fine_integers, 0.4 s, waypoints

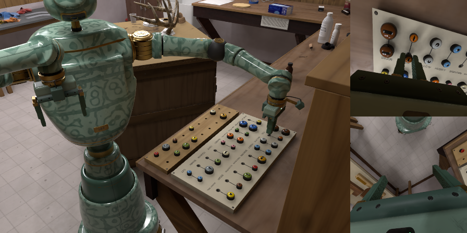R 324 -126 236, 0 0 -100, 0 100 0, 110. L 475 604 31, 1 -2 -100, 41 -91 2, 17. Base. Camera 1139 -138 699, -76 36 -54, 45 89 -3
32428,-12637,23623,6,-31404,-3,11000,47533,60438,3082,30532,6550,74,1713,0,0,0

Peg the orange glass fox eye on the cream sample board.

32416,-12634,23624,6,-31407,-4,11000,47561,60463,2136,30536,6549,82,112,6,-8,1
